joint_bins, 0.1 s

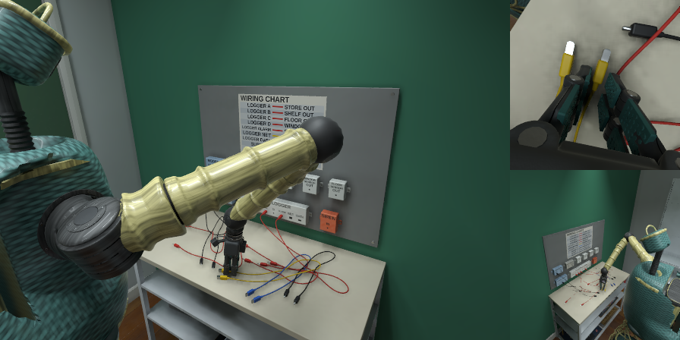R joints 112 35 34 124 -93 -38 -36, 548 -145 21, -5 12 -99, 90 43 1, 21. Torso joints 708. Camera -180 -747 766, 79 52 -34, 54 -84 -2

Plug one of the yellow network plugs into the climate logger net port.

128 128 128 128 127 128 129 0 128
